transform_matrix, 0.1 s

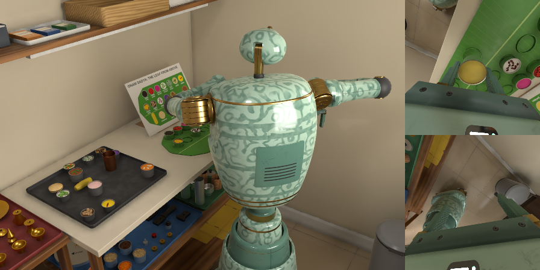R 339 -389 92, 0 0 -100, 0 -100 0, 110. L 524 26 91, 0 0 -100, 54 84 0, 56. Base. Camera -1211 535 994, 85 -21 -47, -25 -97 -3
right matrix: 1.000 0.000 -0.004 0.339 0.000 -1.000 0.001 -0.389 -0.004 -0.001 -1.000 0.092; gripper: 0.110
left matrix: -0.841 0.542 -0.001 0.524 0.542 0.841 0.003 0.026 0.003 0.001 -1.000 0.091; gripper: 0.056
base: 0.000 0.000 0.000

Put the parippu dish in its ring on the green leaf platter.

left matrix: -0.841 0.541 -0.001 0.524 0.541 0.841 0.003 0.026 0.003 0.001 -1.000 0.076; gripper: 0.046
